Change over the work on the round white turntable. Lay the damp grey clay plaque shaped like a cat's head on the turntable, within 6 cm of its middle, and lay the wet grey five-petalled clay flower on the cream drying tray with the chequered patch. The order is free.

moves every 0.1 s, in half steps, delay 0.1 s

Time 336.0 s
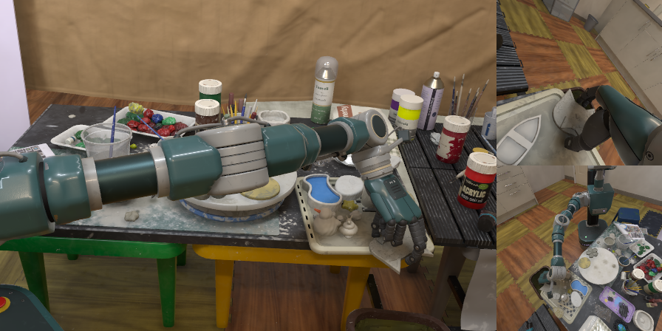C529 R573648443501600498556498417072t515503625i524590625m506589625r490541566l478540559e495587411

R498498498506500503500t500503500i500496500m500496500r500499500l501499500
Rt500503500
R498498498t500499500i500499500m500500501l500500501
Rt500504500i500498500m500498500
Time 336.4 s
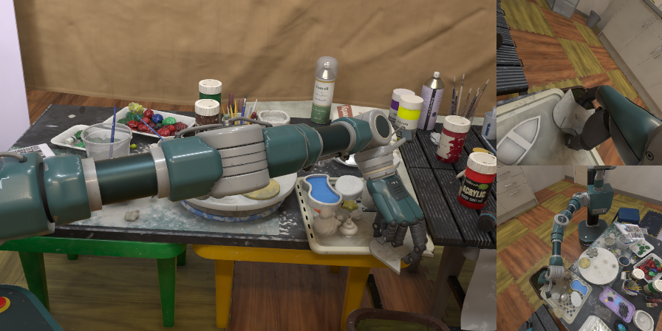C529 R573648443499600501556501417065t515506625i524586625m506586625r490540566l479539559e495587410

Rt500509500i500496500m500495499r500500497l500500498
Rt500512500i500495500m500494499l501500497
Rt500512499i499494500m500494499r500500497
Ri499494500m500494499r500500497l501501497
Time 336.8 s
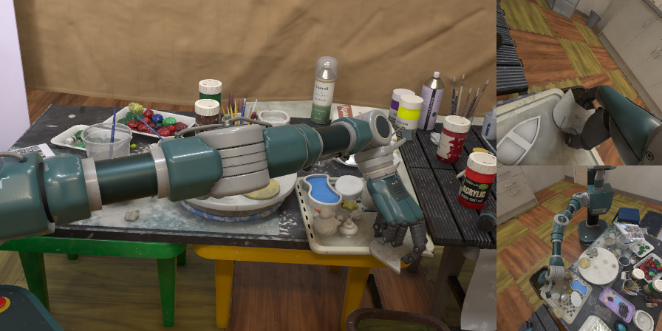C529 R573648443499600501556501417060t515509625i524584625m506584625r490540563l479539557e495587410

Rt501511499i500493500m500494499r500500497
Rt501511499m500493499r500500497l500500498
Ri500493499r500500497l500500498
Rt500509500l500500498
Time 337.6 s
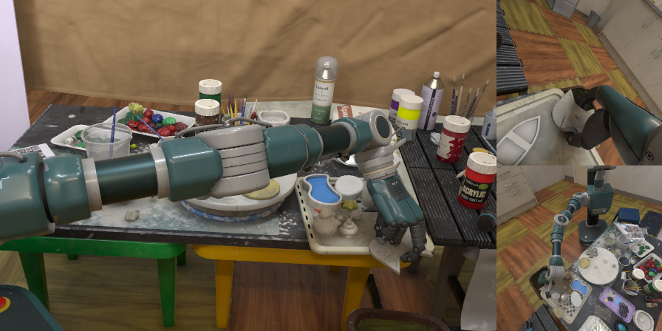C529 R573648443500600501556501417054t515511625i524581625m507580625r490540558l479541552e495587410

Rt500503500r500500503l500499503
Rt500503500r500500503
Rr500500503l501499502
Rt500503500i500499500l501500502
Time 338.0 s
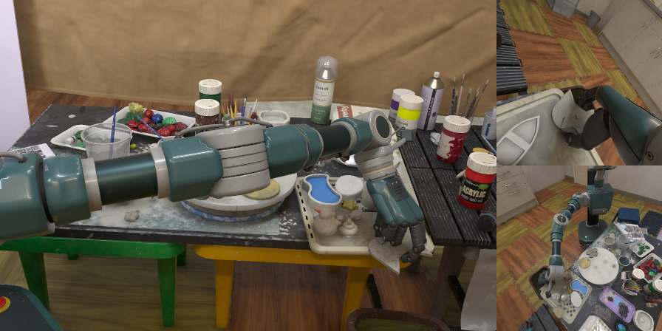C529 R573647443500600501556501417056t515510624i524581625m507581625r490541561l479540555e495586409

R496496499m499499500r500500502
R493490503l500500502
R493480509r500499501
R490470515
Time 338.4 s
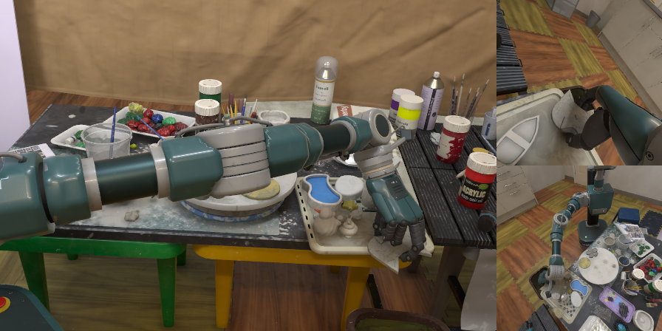C529 R572646444500600501556501417057t515510625i524581626m506581626r490541563l479539558e495585409

R487462518r500500501
R485454520
R485448522t500503500
R483442520
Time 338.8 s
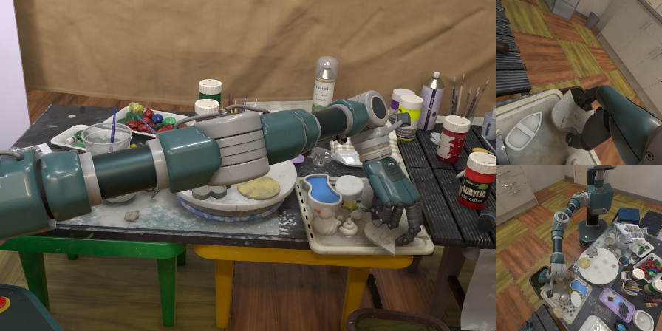C529 R570637448500600501556501417057t515509625i524581626m506581626r490541564l479539558e494581412

R481440515
R484448510
R489462508
R493480503
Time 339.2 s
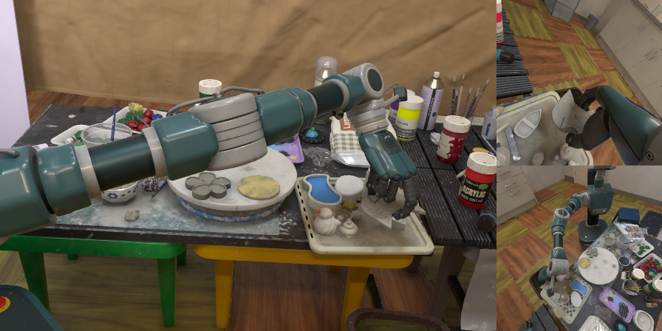C529 R568627450500600501556501417057t515509625i524581626m506581626r490541564l479539558e493576413

hold
hold
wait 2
R482496511
R462496525500498500500
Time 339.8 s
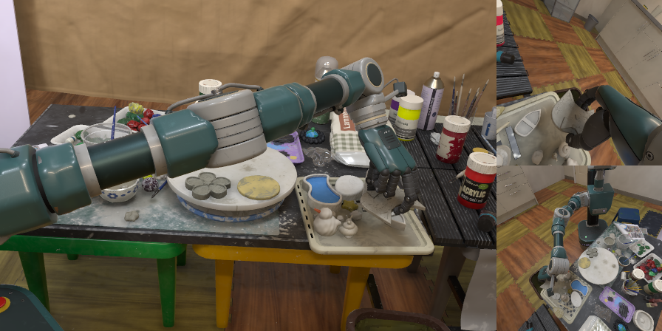C529 R567626451500600501556501417057t515509625i524581626m506581626r490541564l479539558e492575412

R437494541500496500500
R419494552500494500500
R408494563500494500500
R403494566500494500500
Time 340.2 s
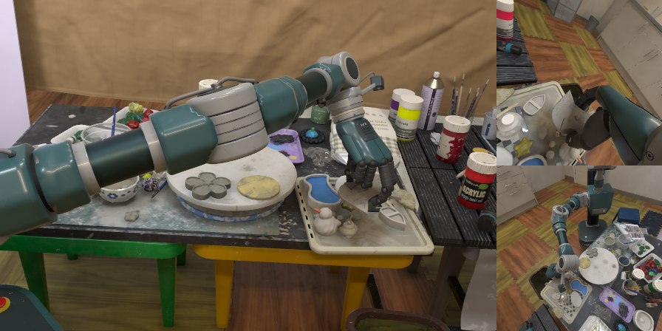C529 R554625460500600501559500419057t515509625i524581626m506581626r490541564l479539558e492571410

R401494566500494500500
R399496566498492500500e481482532
R401498568498492500500
R401500568498494500500
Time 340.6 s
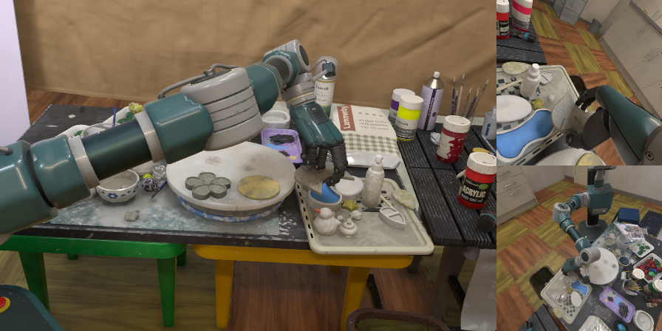C529 R533625474501600500563499422057t515509625i524581626m506581626r490541564l479539558e488567416

R401502566500494502500
R401504566500492502500e465488555
R401504566500494500500e459486558
R405506565500494498500e458496560
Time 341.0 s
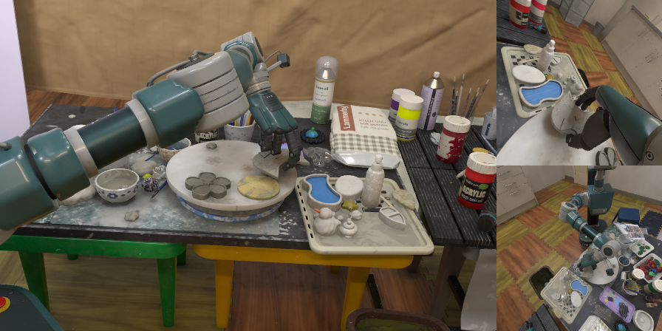C529 R513626488501600499567499426057t515509625i524581626m506581626r490541564l479539558e482565427

R423520551498494500500
R444532536
R469534520
R486528510
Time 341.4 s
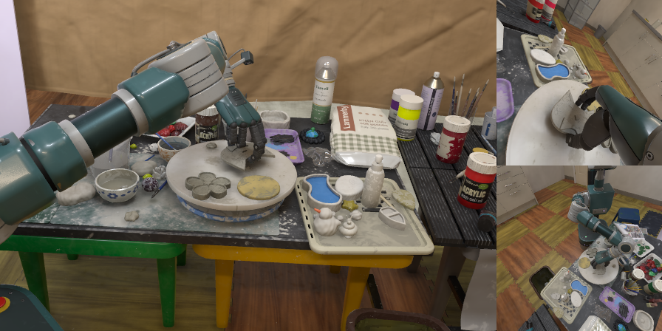C529 R498631497501600498569497428057t515509625i524581626m506581626r490541564l479539558e476568436

R496516501t500501500i500501500m500501500r500500501l500500501
Rt500498500i500505500m500505500
R498500500t500495500i500507500m500508500r500500501
Ri500506500
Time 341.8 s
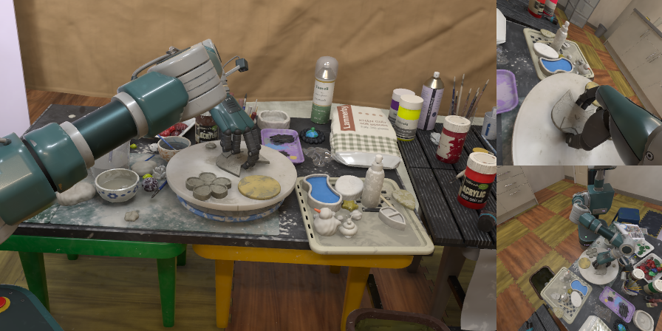C529 R498633498501600498569498427060t515509625i524584626m506584626r490541565l478539559e477569436

Rt501495500
hold
Rt501497500
hold
hold
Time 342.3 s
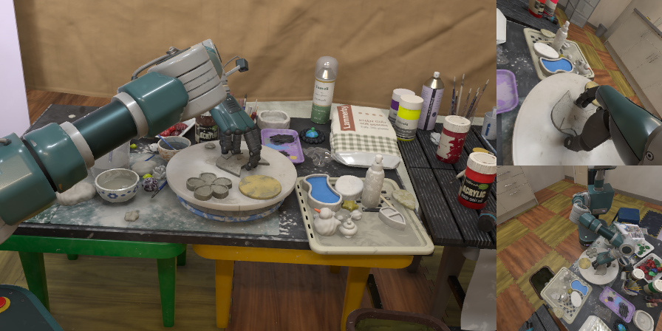C529 R498634498501600498569498428071t515503625i524589626m506589626r490541565l478539559e477569436

hold
Rt500500499
R500500500
R500502500t500501500
hold
Rt500502501
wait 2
Rt499502500
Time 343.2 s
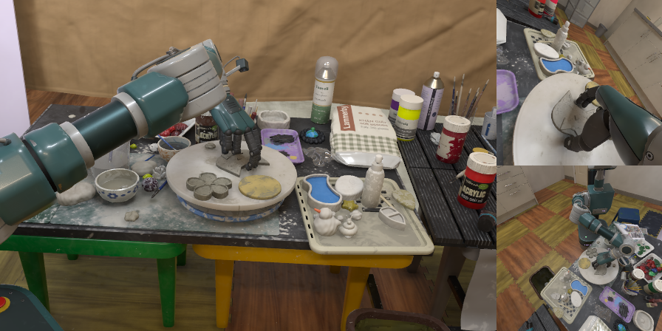C529 R498634498501600499569498427071t515503625i524589626m506589626r490541565l478539559e477569436

R498496500e500496502
R498484500t499502500e500484502
R500470500t500501500e498472502
R498458500e498462500
R498448500t500499500e498454500
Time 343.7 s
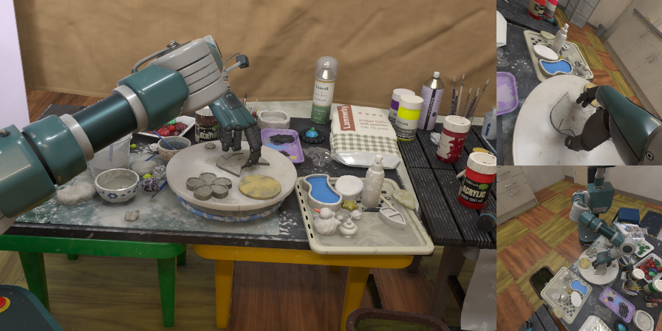C529 R498630498501600498569498427069t515505625i524589626m506589626r490541565l478539559e477563436

R498438500e498448500
R500444500e500452500
R498450500e500454500
R498456500e500456500
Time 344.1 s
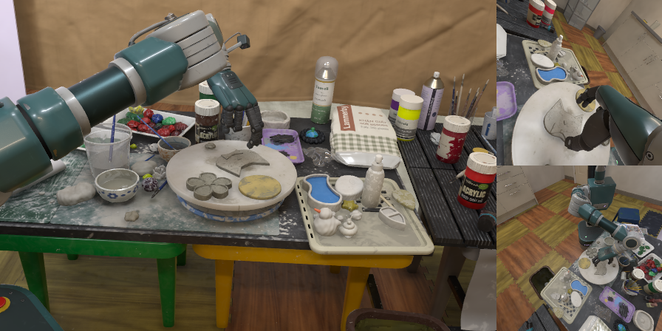C529 R498618498501600498569498428070t515504625i524589626m506589626r490541565l478539559e476553436

R498452500e500454500
R498452500e500456500
R498450500e500454500
R498452500e500454502
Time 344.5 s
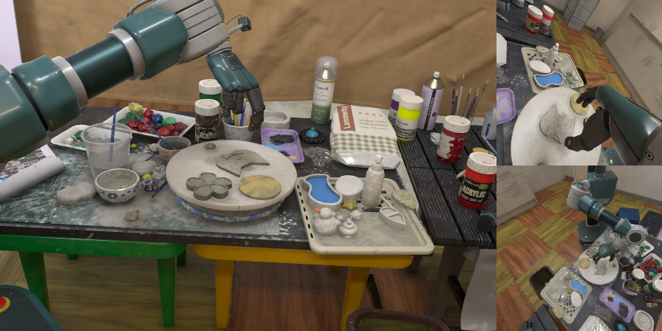C529 R498608498501600498569498428070t515504625i524589626m506589626r490541565l478539559e477543436

R498452500e500456502
R498452500e500456502
R498452500e500456502
R498456500e500456502
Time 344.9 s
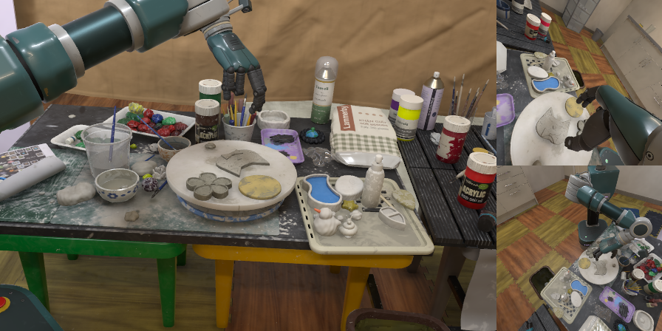C529 R498598498501600498569498427070t515504625i524589626m506589626r490541565l478539559e477533436

R498464500e500460502
R498476500e500474502
R498488500
hold
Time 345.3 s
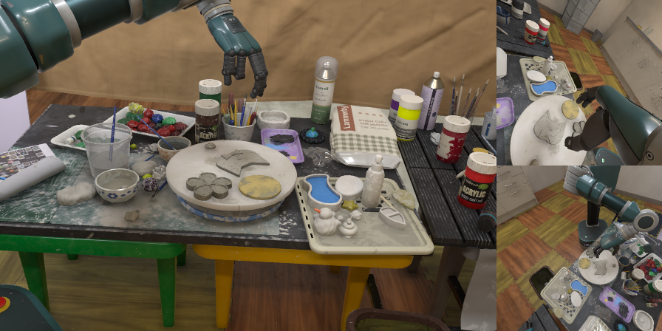C529 R498592498501600498569498428070t515504625i524589626m506589626r490541565l478539559e477527436

hold
hold
hold
R498502498504510503500t500501500
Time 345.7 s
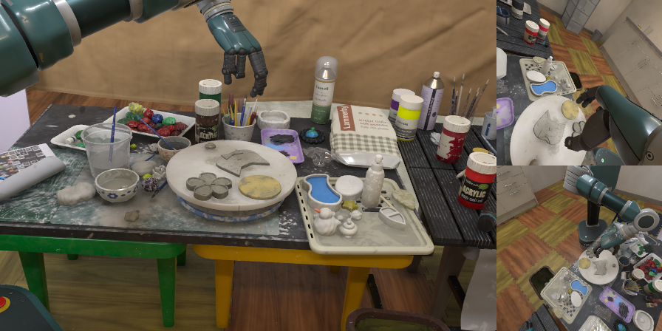C529 R498592498501600498569498428070t515504625i524589626m506589626r490541565l478539559e477527436

R497508495505522505500t501504500i499498500m500497499
R497512491505530509500t500501500i500499500m500499500
R495514491507534509500t501506500i500497500m500496500
R498514490507538509500t501516499i500492500m500492499r500500497l501500498
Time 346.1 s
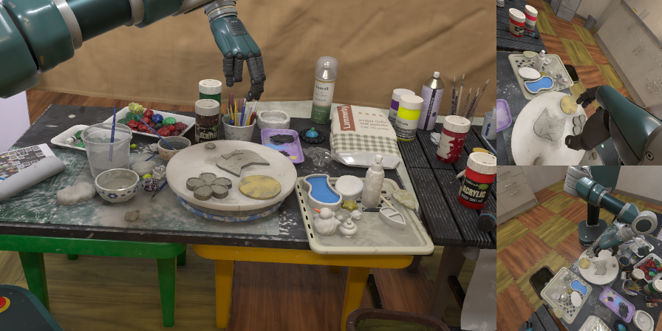C529 R497594497496600503553504416065t515507625i524587626m506587625r490541565l478539559e478530436

R498516490506538511500t500501500i500500499m500499500r500500501l501500500
R496516489508538511500i500501500
R496516489509538509500t499493500i500502500m500502501r500500502
R496516489507538509500
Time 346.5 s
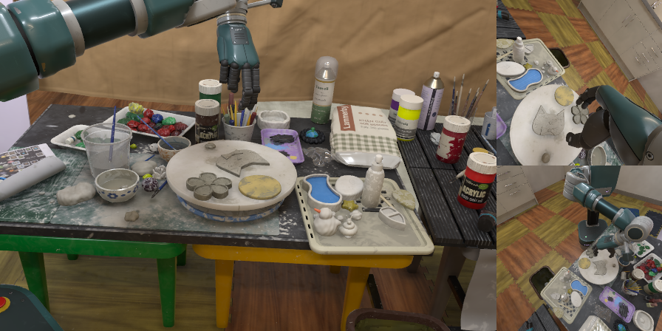C529 R497597495491599510527512405061t515509625i524586625m506585625r490541566l479539559e480534435

R495514491506536511500t500501500i500498500m500498500
R496514489506536511500t500505500i500497500m500498499
R496516489508538511500t500502500i500498500m500498500
R496516489508538511500t500505500i500498500m500498500
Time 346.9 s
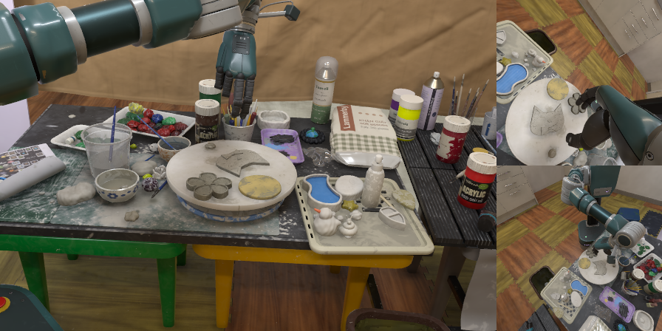C529 R496601493487597518500518402056t515512624i524583625m506583625r490541566l479539559e483538431

R495516491506538511500t500499500i500499500m501500500
R495516491507536509500t500499500m500499500
R496516489509536509500t500499500
R494516487508538511500t500505500i500498500m500497500r500500499
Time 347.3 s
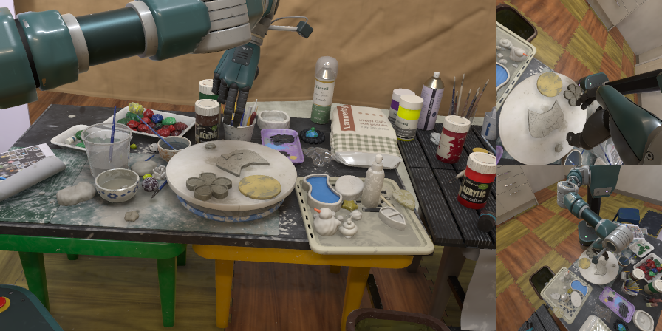C529 R495604492486595527472522407055t515512624i524582625m506582625r490541566l479539559e487541426

R494514489506538511500t500502500m500498500r500499500
R493514491506536511500t501508499i500496499m500496499r500500499
R495516491509536509500t500500499i500498500m500499500r500500501
R496516489509538509500t500499500e520508461
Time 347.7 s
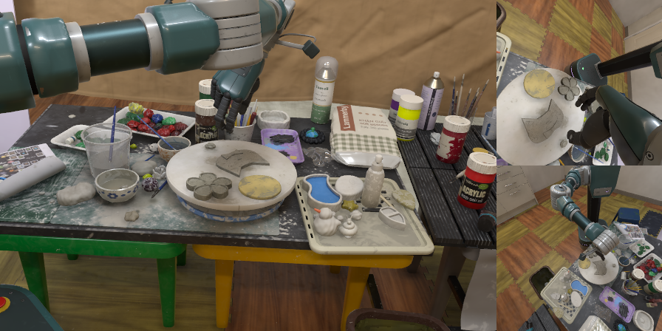C529 R495608490487593535446523419046t515518624i524579625m506578625r490540566l479539559e492545418

R496516489506538511500t500498500e517510456
R494514489506538511500i500499500m500499500
R493516491508538511500t500501500i500498500m500498500
R493516491509536509500t500506500i500497500m500497500r500500499
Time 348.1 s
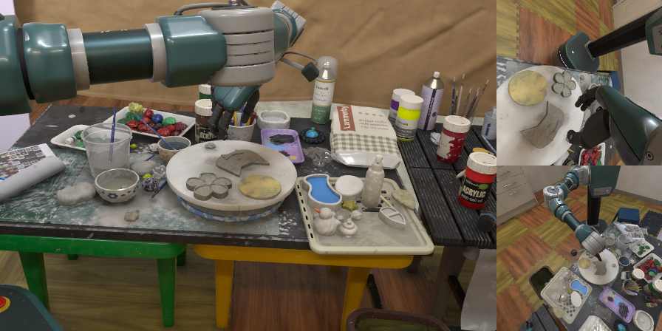C529 R494611488491590543424522439047t515516624i524578625m506578625r490540566l479539559e495547409

R496516489509536509500t500502500i500498500m500498500
R494516489508538511500t500505500i500497500m500497500
R493516491508538511500t500511498i500494499m500494498r500500497l500500498
R493516491506536511500t500502500i500499500m500499500r499500500l500499500
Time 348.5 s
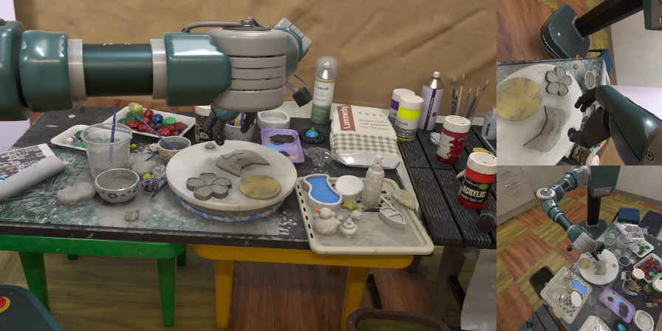C529 R493614487497587549409519463036t515523624i524574625m506574625r490540565l479539559e498551398

R493514491507536509500t500498500r500500501l500500501
R493514491509538509500t500494501i500502500m500502501
R493516491508538511500t500497501l500500501
R493516491508536511500t500504500i500497500m500498500l500500499
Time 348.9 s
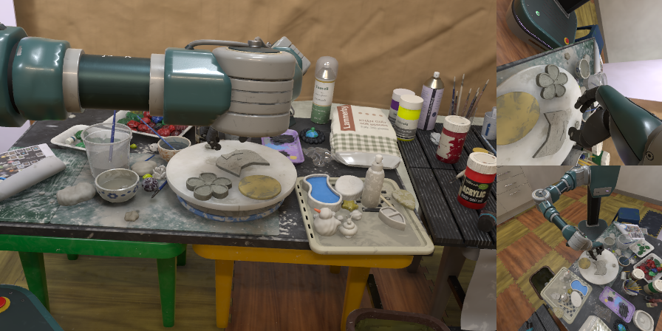C529 R493618485505584553401512490039t515520624i524574625m506574625r490540566l479539560e499554388

R493516491509536509500t500501500i500499500l500499500
R493516491507538509500t500505499i500498500m500497499l500500499
R493516491507538509500t501512497i499495499m500494498r500500497l500501498
R493516491508536511500t500501500i500500501m500499500r499500500l500500501
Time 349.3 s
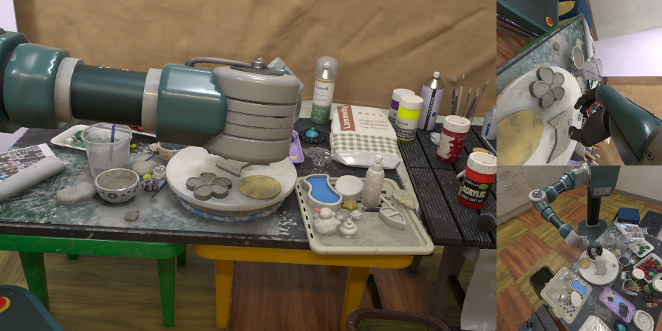C529 R492621483514583555402505517029t516527623i523571625m506570624r490540565l479539558e499556378

R493516491508536511500t500506499i500497500m500497500r500500499l501500500e497504463
R493514491509538509500t499494502i501500501m500501502r500500502l500500502
R493514493509538509500t500502500i500497499m500499500r501500500l501500500
R493514493509536509500t500496501i500499500m500500501r500500501l500500501
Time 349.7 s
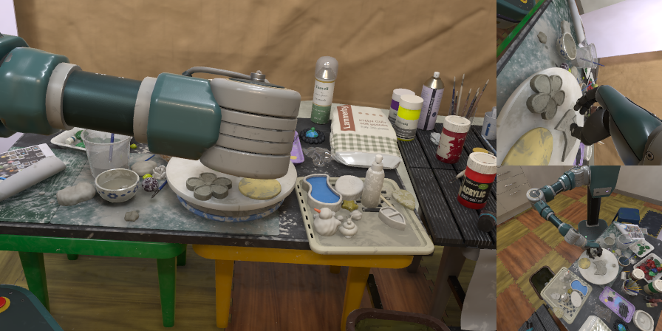C529 R491624482523581554410496543027t515527624i524569625m506569625r490540566l479539559e499556371

R493516493507536509500
R493512493507532509500
R493508495505524507500m500499500
R496504497504514503500
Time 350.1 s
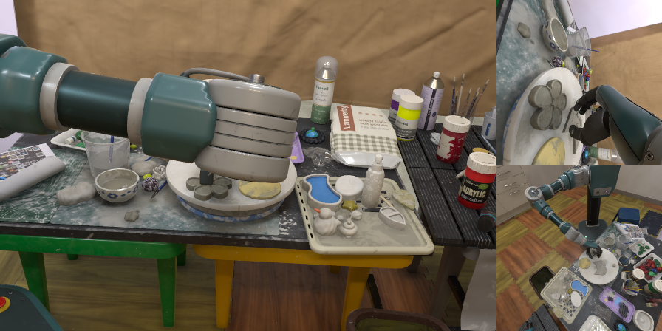C529 R490628480530580552423488562029t515525624i524569625m506569626r490540566l479539560e498555368

R498500500
R498500500500500500500
hold
R498498500
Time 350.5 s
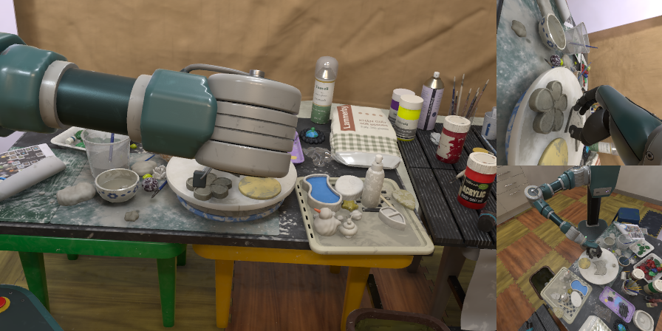C529 R491628480530580552424488564028t515525624i524569625m506568626r490540566l479539560e498554368

R496500499
R498510502
R497520504
R494522499
R491516493
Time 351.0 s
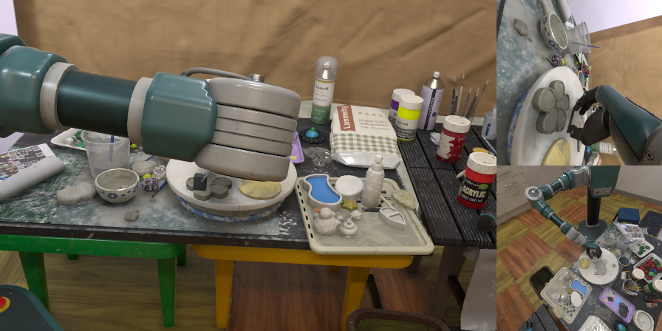C529 R490631480530580552424488564028t515525624i524569625m506568626r490540566l479539560e498556369

R488508484
R487502478
R486500476
R484500475
